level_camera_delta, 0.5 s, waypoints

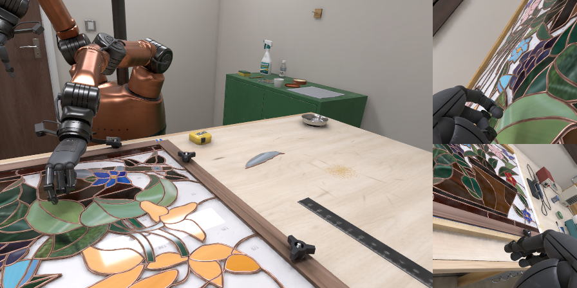R -576 167 797, 0 100 0, -22 0 -98, 81, tips 13 -10 103, 18 89 104, 3 90 105, -11 90 102. L -278 328 488, 4 97 -25, -13 25 96, 34, tips 13 -8 94, 13 -72 95, 5 -36 62, -9 -34 55. Camera 351, 2 38 93, 100 -6 0

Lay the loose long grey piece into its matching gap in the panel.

R500500500 L517457541500500500505t500504503i500498502m500500500
